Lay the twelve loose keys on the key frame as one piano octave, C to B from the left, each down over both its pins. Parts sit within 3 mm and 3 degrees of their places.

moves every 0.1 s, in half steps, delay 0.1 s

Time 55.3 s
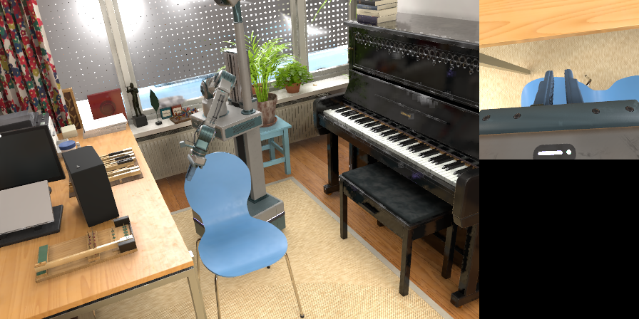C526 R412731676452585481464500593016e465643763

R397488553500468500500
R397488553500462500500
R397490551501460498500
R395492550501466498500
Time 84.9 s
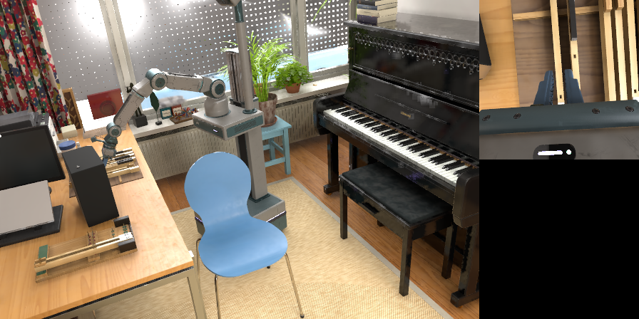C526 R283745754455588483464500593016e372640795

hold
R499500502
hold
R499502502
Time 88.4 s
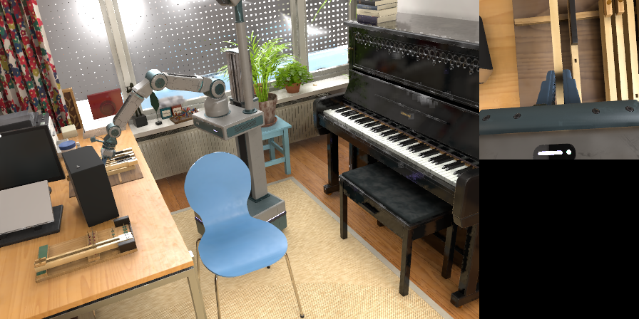C526 R282745753453586481464500593011e372641795

R507494503
R519486505
R538472508
R558462509
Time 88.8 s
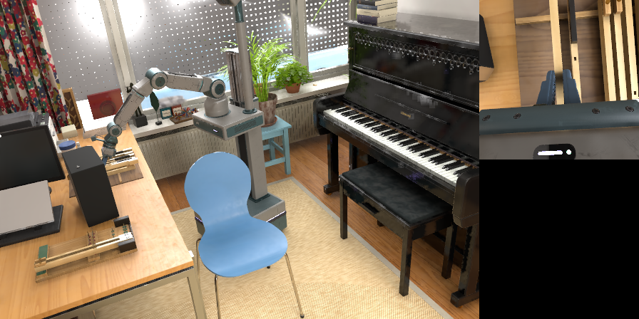C526 R283743753453586481464501593011e373638795

R583454508
R602452507501498498500
R614456503501496498500
R618462498501496498500
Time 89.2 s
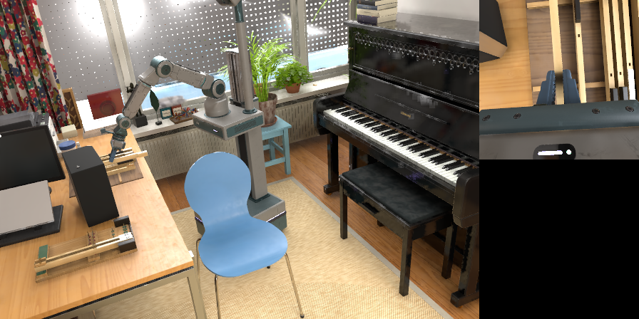C526 R300733755453586481463501593011e385622795

R619468490501494498500
R620470481500490500500
R619474473500488500500
R617480461501484498500
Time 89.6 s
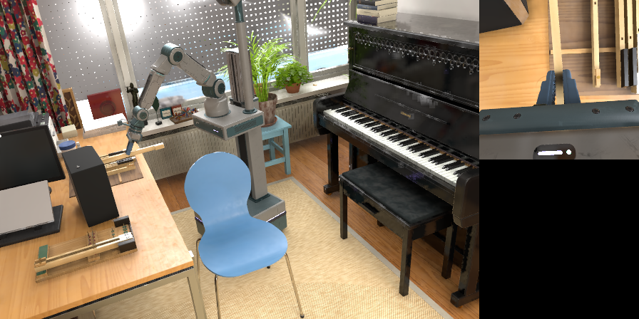C526 R326725753454586478458501591011e402608795

R612486446503480499500
R608490436502478501500
R602494423500474500500
R595496414500472500500
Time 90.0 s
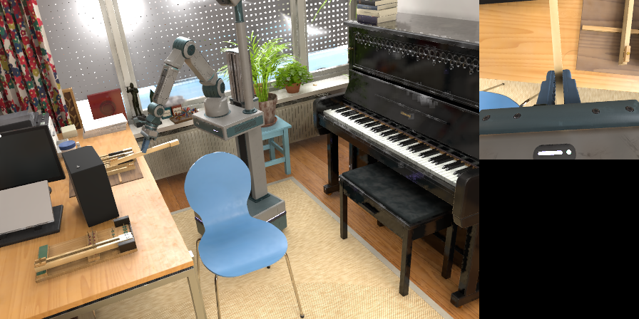C526 R350721742458586473446500584011e419603793

R585500406500474500500
R582504403500478500500
R579510404501490498500
R579512406500504500500
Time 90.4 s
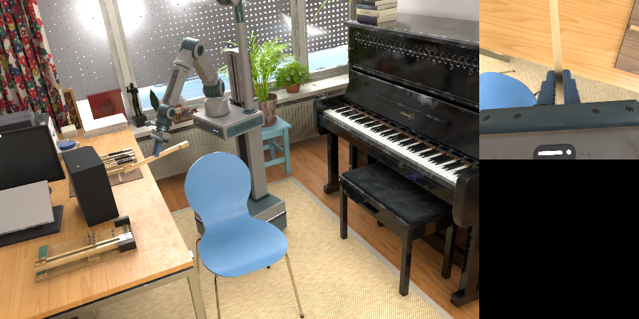C526 R370721722464587466431500572011e429605788

R578522408500524500500
R575528409500538500500
R573536410499542502500
R569542413499540502500
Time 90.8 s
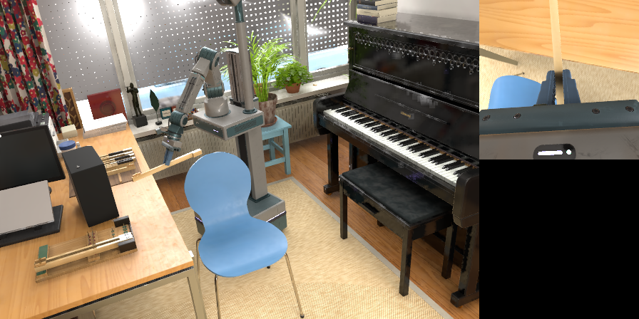C526 R386725702460587472443500582011e451619774

R565546413497532501500e565618454
R559548413497522501500
R546544423500512500500
R533536436
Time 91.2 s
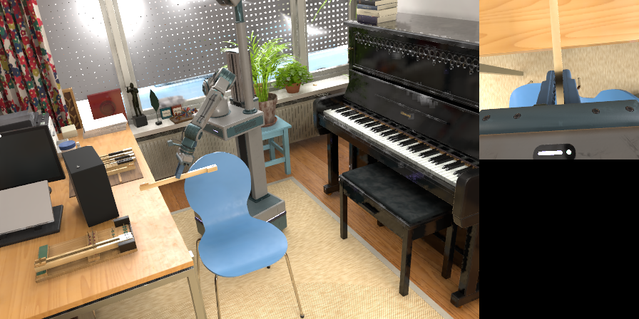C526 R401734683453587482464500593011e465645763

R517524455498500499500
R511516472
R503506486
hold
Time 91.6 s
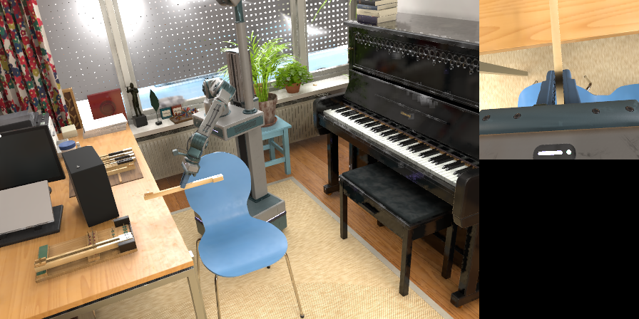C526 R406740672453587483466500594011e463658759

hold
hold
R502502501 B501500499
B507500500
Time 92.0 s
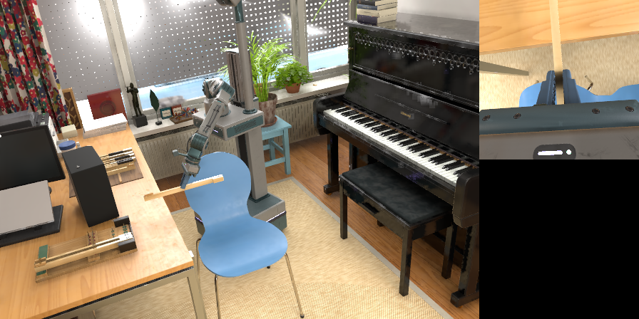C526 R406740672453587483466500594011e462658759

B516500500
B525500501
B532500501
B540500502
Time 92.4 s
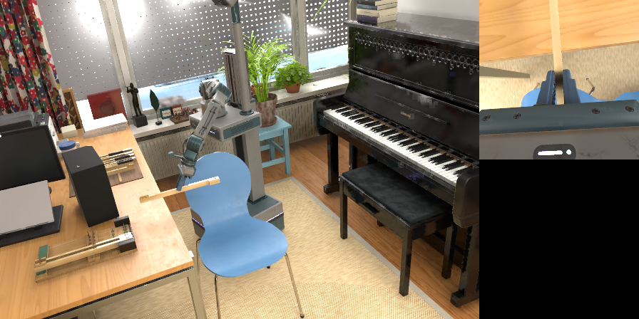C526 R400740667453587483466500594011e458658755

B547500502
B553500502
B558500503
B562500503
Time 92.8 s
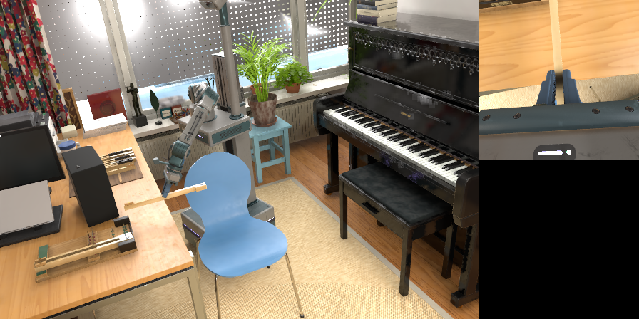C526 R387740656453587483466500594011e442658743

B566500503
B569500503
B570500504
B571500504
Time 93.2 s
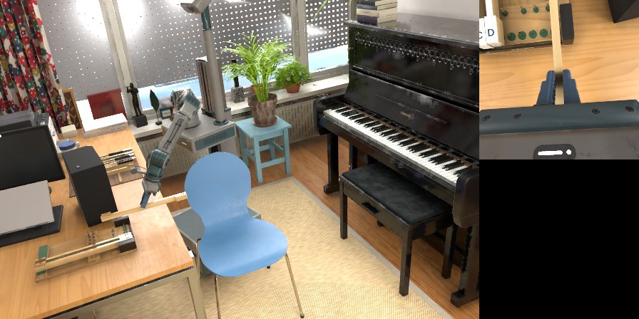C526 R363740636453587482465500594011e421658726

B570501503
B569500503
B566500502
B562500501
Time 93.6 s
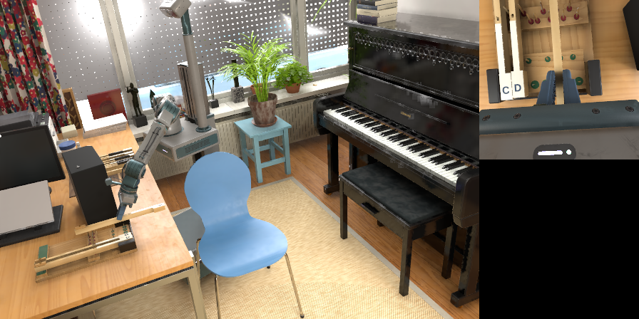C526 R342740616454587482464500593011e398658707

B558500502
B553500502
B547500502
B540500502
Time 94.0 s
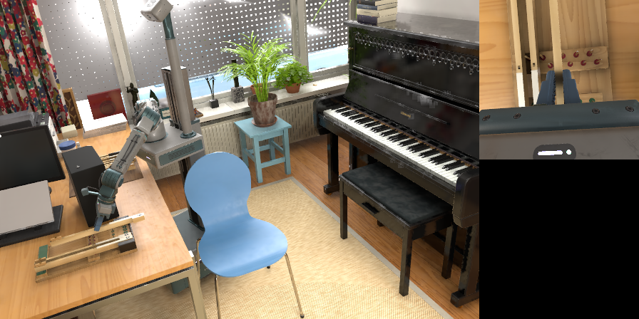C526 R323740600454587482463500593011e379658691

B532500502
B524500502
B516500501
B508500500
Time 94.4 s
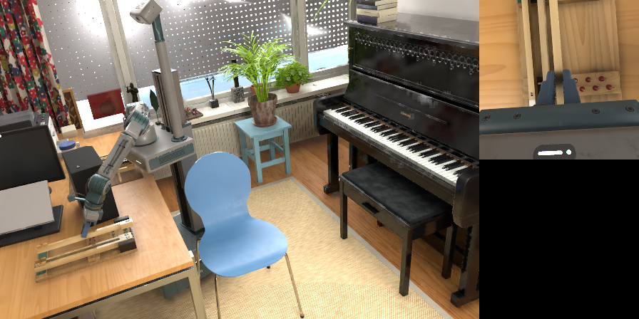C526 R314740592454587482463500593011e368658682

hold
hold
hold
hold
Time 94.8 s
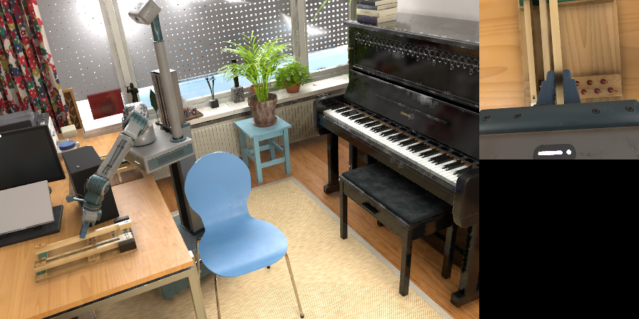C526 R314740591454587481463500593011e366658680

R497496501 B500500500
R496492500
R489500500
R485512501
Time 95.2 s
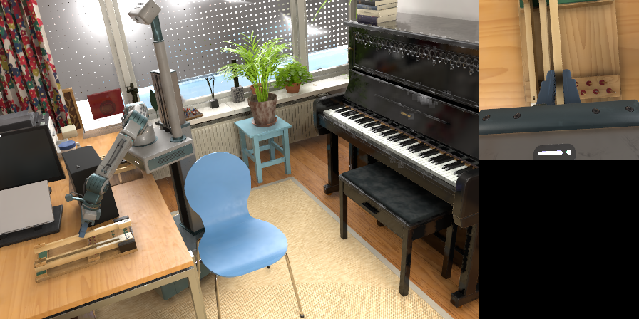C526 R313739591454587481463500593011e366657680

R489518502
R494516500
R498510499
hold
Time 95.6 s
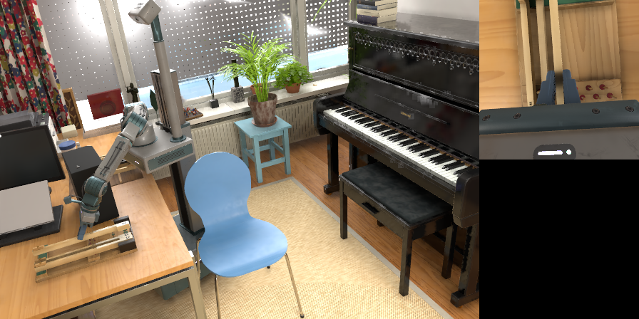C526 R311742591454587482463500593011e365659680

hold
hold
R500502500
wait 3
R498504499
R498508499
R500512500500502500500
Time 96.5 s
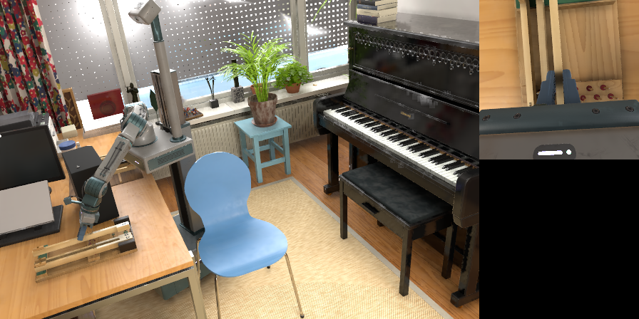C526 R311743591454587482463500593011e365659680

R500514500
R500514500
R500514500
R500512500
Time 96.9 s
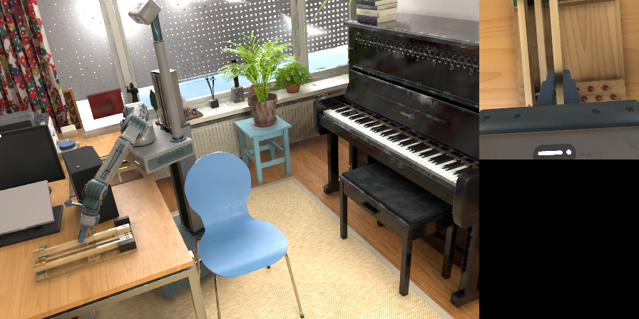C526 R311745591454587482464500593011e364661679

R500512500
R500514500
R501514498
R501514498
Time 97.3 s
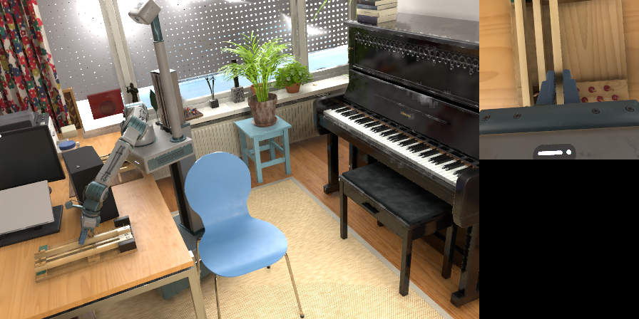C526 R311748591454587482463500593011e364663679

R501514498
R503514499
R503512499
R501512498
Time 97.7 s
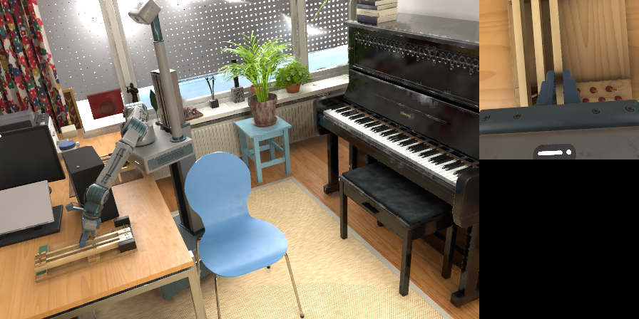C526 R311750591454587482463500593011e364665679

R501510498
hold
hold
R501504498500500500510
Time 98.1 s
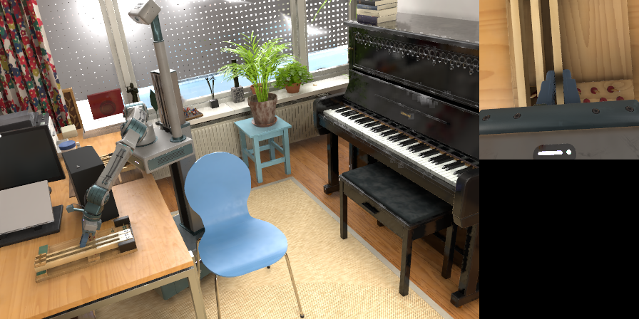C526 R311752591454587482463500593011e364666678

R501504498500500500505
hold
hold
R499500502
R499494502
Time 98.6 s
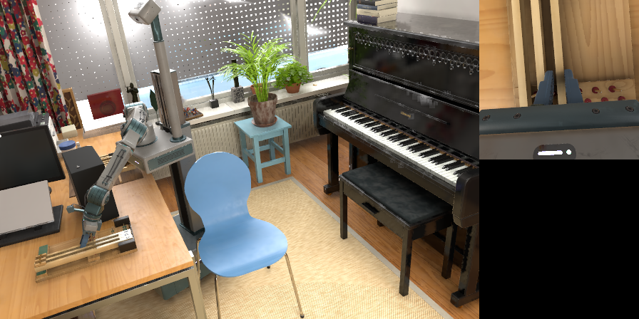C526 R311752591454587482463500593016e364666678

R500484500
R502466501
R506448502
R512438507
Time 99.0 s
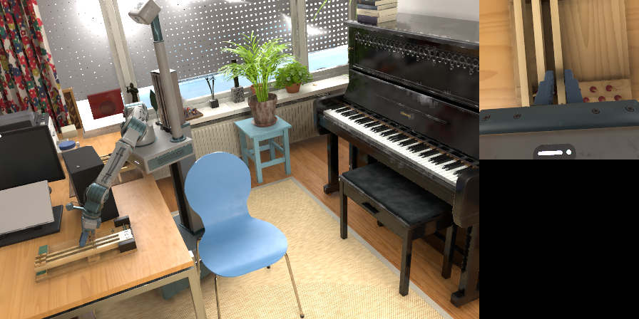C526 R311748591454587482463500593016e364663679

R520438510
R520452510
R515470506
R505486504
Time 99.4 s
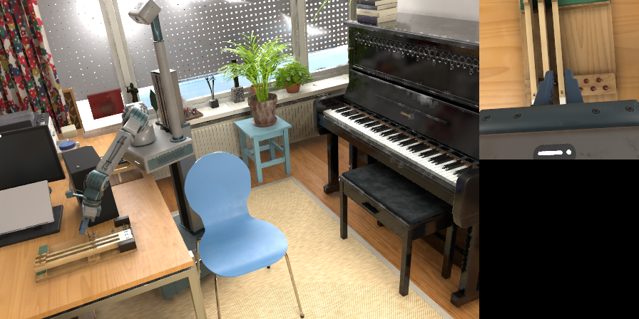C526 R315735593454587482463500593016e368653682

hold
R500502500
hold
R500502500
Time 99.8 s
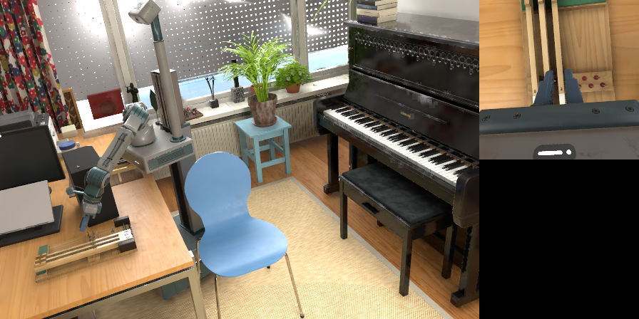C526 R316733593454587482463500593016e368652682

B497500500
B491500500
B483500500
B474500499
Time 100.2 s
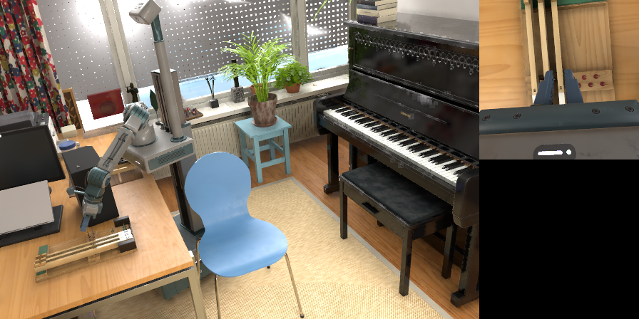C526 R316733594454587482463500593016e370652683

B465500499
B458500499
B452500499
B446500498
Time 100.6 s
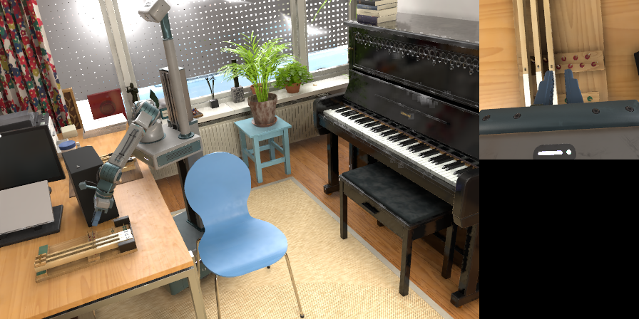C526 R327733603454587482463500593016e380652692

B441500497
B437500497
B433500498
B430500498
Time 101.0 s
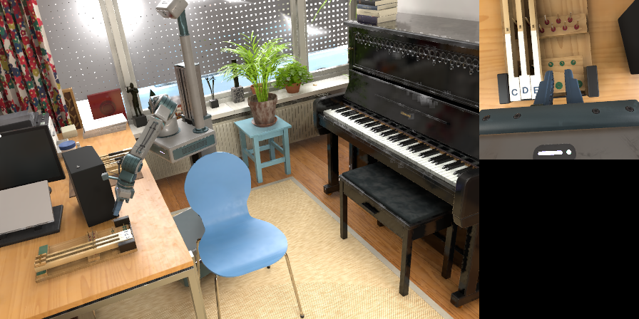C526 R346733619453587482464500593016e399652708

B429500498
B430500497
B431500497
B432500497
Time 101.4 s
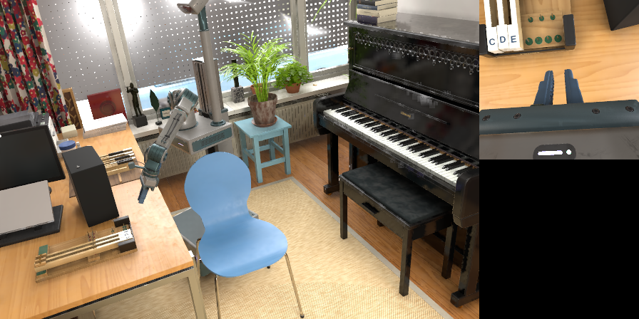C526 R368733639453587483464500593016e422652727

B434500498
B438500498
B443500498
B449500498
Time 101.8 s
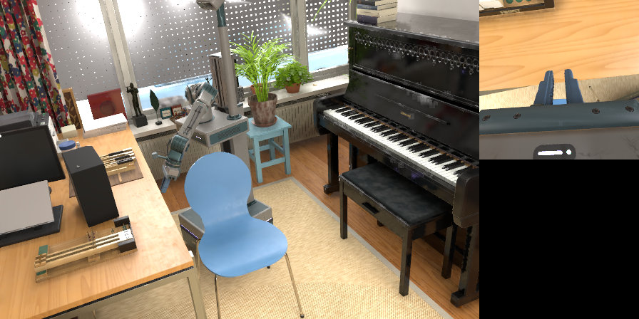C526 R390733657453587483465500594016e444652745

B456500499
B463500499
B470500499
B478500499
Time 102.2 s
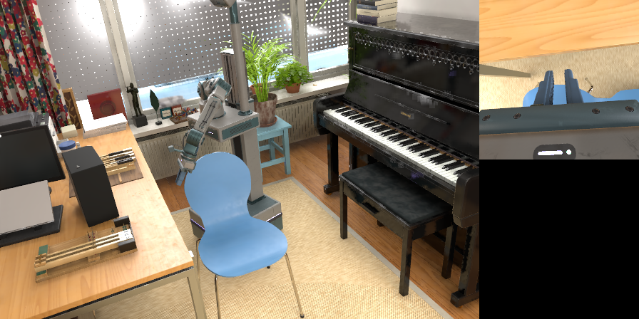C526 R404733669453587483465500594016e459652757

B486500500
hold
hold
hold
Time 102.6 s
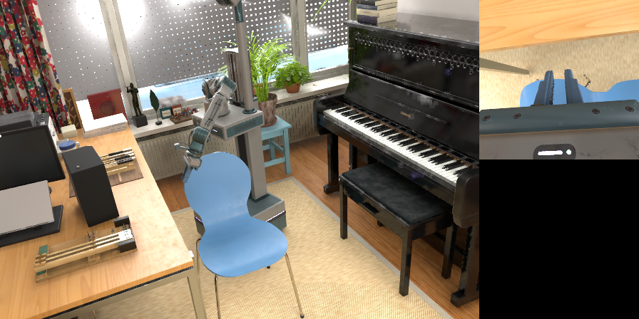C526 R409733674453587483466500594016e464652761

hold
hold
R492500510 B500500500
R481500521
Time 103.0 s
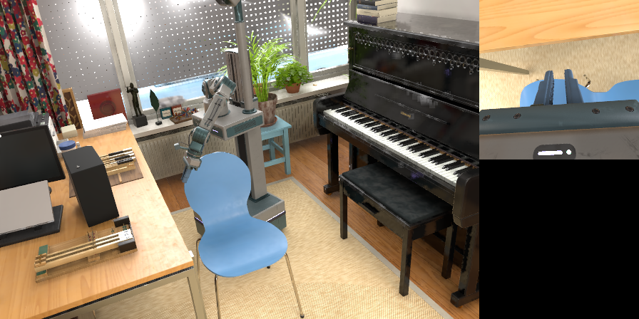C526 R409733673453587483466500594016e464652761

R464496538
R450494554
R431490570500494500500
R416486580500488500500
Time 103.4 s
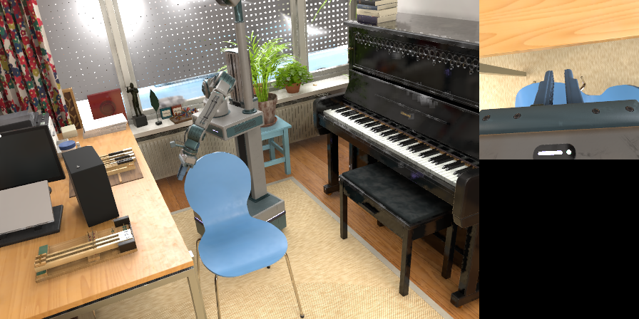C526 R402732681453587483466500594016e464645763

R409484583501480498500
R407484580501472498500
R406484580500464500500
R406486580500462500500
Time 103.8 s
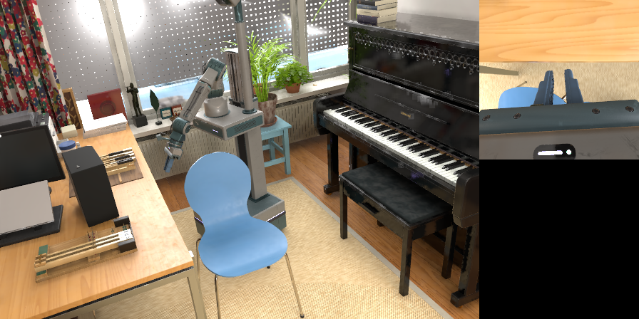C526 R383728698456587476452500588016e452627770

R406486580500466500500
R406488578500470500500
R406488580500480500500
R404488583
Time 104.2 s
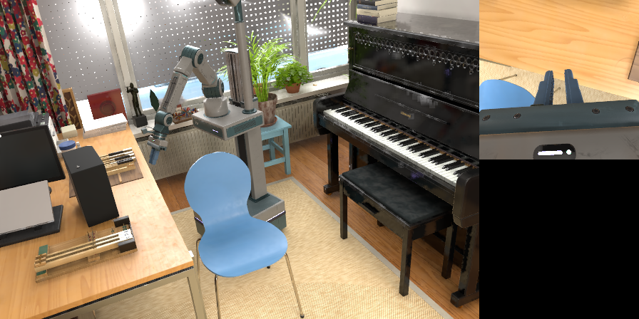C526 R362725716463587466431500573016e423611783

R405488586503504499500
R405488588503510499500
R405490588500516500500
R404490590500520500500
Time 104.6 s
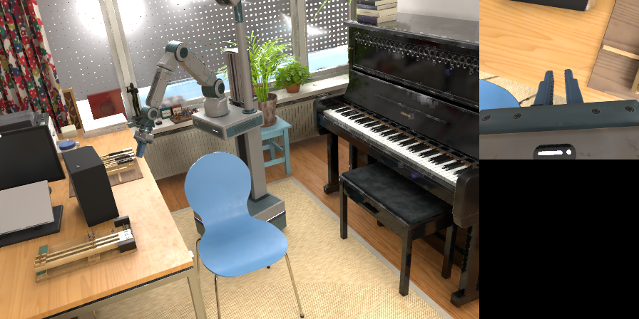C526 R342722734464587467431499573016e405606796

R405492588500522500500
R405494588500522500500
R404498590500520500500
R406502590500518500500
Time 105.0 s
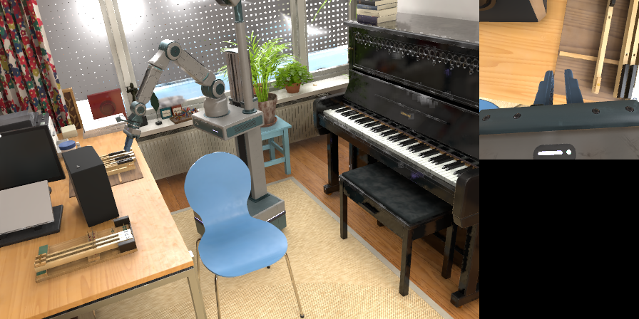C526 R323720751460587471442500581016e395605805

R406506590500516500500
R408508591500514500500
R408512591500512500500
R408516589500510500500
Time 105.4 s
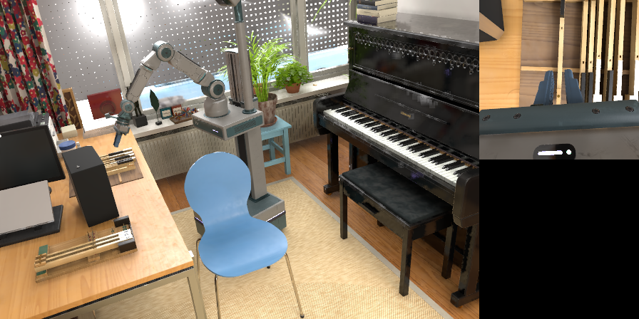C526 R300720773456587477454500589016e383608815

R407518589502508501500
R408522589502508501500
R409528587500506500500
R412534586500504500500
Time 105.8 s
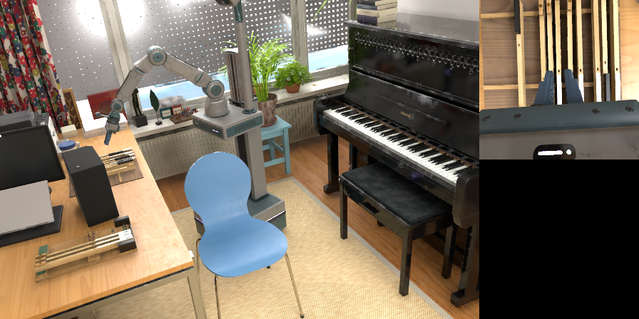C526 R280724793455587481460499592016e371616826

R414542585499504502500
R420548576
R436556561
R456558543
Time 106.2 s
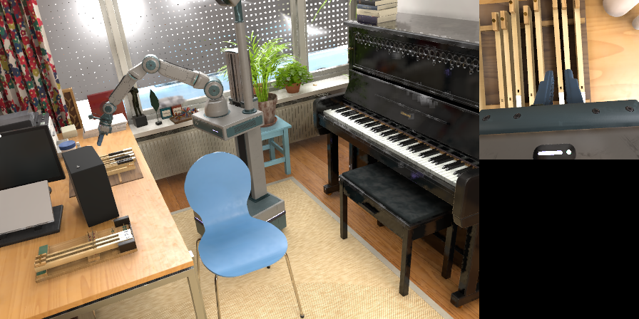C526 R264731809454587482463499593016e358629838

R477548521
R490532509
R497516501
hold
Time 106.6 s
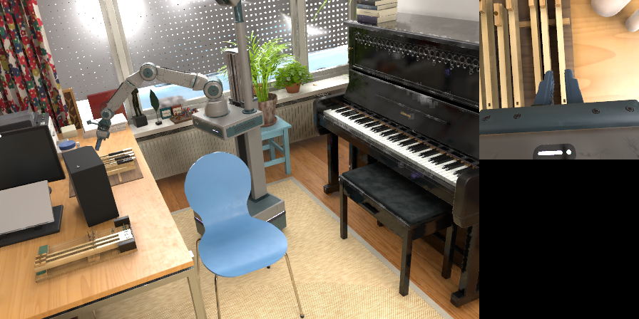C526 R255742817454587482463500593016e352640842

hold
hold
R501508503
R500516504
R500528504499502497500
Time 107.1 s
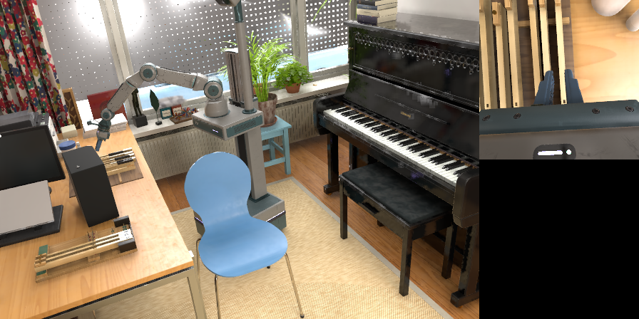C526 R255743817454587482463499593016e352640842

R500536506
R500540504
R499540502
R500530500
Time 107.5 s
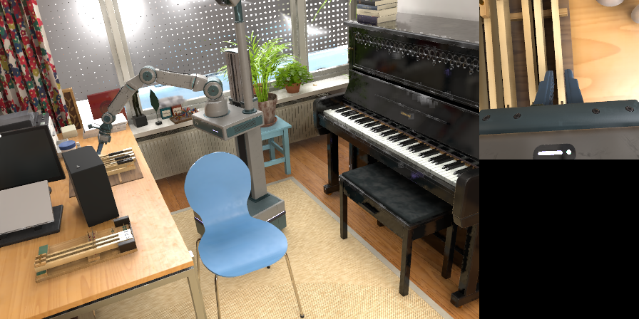C526 R256750818455587482464500593016e350645843

R500522500
hold
hold
R500502500500500500485
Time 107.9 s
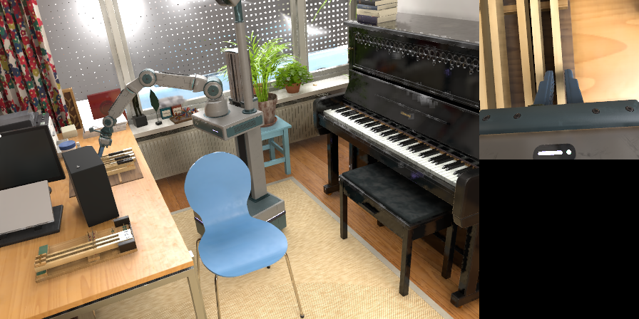C526 R256755818455587482464500593016e349648843

hold
hold
hold
R500500500
R500492500
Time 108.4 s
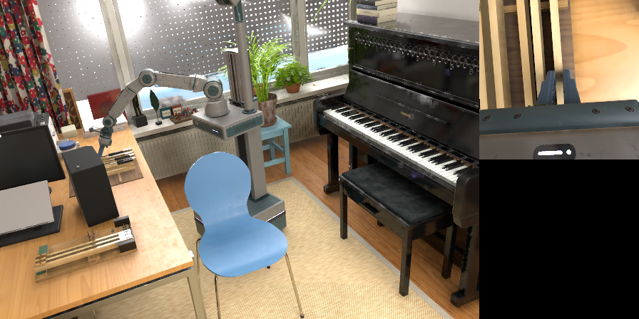C526 R256755818455587482464500593010e349648843

R500480500
R500464500
R502452501
R503458499
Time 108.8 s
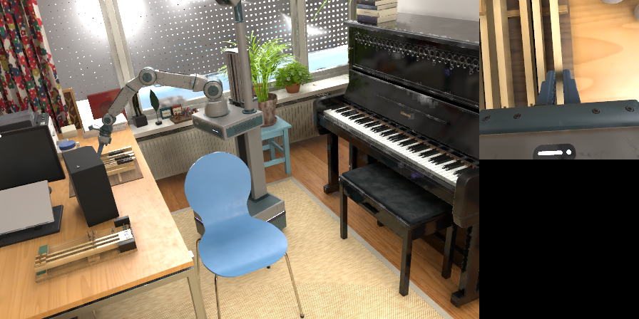C526 R255750818455587482464500593010e350645843

R500472500
R500490500
R500498500
hold
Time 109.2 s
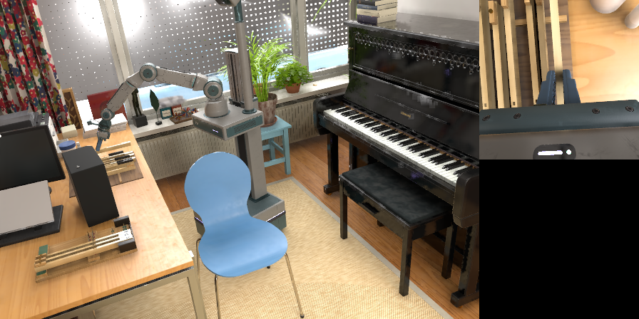C526 R256743818455587482464500593010e352640843

hold
R507494498
R515484493
R534472479
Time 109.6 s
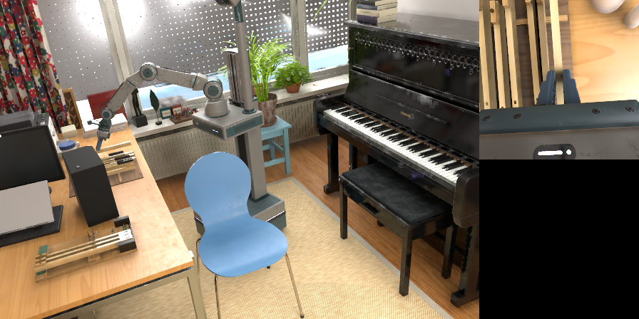C526 R257742818455587482464500593010e352639843

R552466464
R571462448
R584460436
R593460428500498500500
